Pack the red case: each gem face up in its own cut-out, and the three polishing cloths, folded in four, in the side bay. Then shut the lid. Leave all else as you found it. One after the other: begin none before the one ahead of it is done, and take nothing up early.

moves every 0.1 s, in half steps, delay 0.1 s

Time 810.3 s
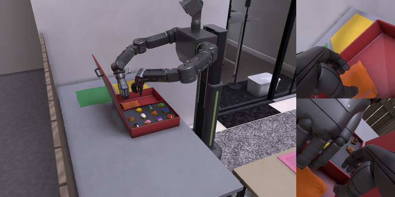C531 R461707608500600499536499407036t512515604i518563605m503564605r489564602l476566592e484651693 L483707616500600501538501407036t513485605i517437606m503436605r489436603l477435591e552645558

R485484561501520502500m500505500r500505500 L514490519499478498500t500505500
R484482569500522500500 L515488521498474501500l500497500
R484482569500524500500 L517488523500472500500l500498500
R484486566500524500500e485476573 L515488521500470500500l500498500
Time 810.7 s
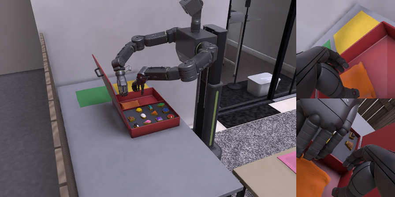C531 R459704617499600500526500403046t512510604i517568605m503569605r489569602l476571592e481648705 L485705619500600500549500413045t512489605i517431606m503432605r489431603l477430591e553642557

R486488565502524499500e489474570 L513490521500468500500
R485490563500522497500e493474565 L513492521500468500500
R486492562499522498500 L511494522500468500500
R487494559499522498500 L509496523500466500500
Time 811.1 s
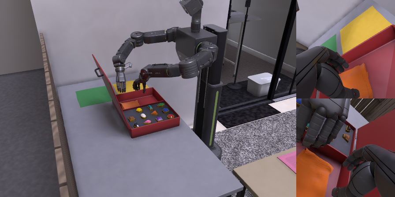C531 R456703627500600500514500401046t512510604i517569605m503569605r489569602l476571591e479644716 L487704622500600500563500422045t513490605i517431606m503432605r489431603l477429591e553637557

R490498557500520500500 L508498521500466500500
R490500557500520500500 L507500522500464500500
R490500554500520500500 L505500521500462500500
R490500554500522500500 L507502522500462500500e487500509
